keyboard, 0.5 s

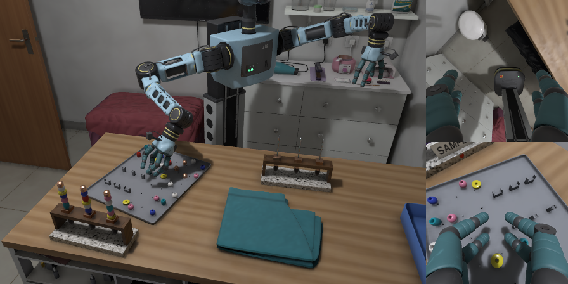R -232 743 1035, -52 76 -38, -59 0 81, 23, tips 19 -20 131, 19 19 131, -19 19 130, -19 -20 130. L 623 518 1342, 0 100 0, -78 0 -62, 112, tips 19 66 131, 19 -66 131, -19 -66 131, -19 66 131. Base. Camera 1657, 0 52 86, 100 0 0

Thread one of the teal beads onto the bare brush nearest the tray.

R> a18 f10 w33 e13 j1 z2 thumb 0 -1 1 index 0 2 1 middle 0 2 1 ring 0 -2 1
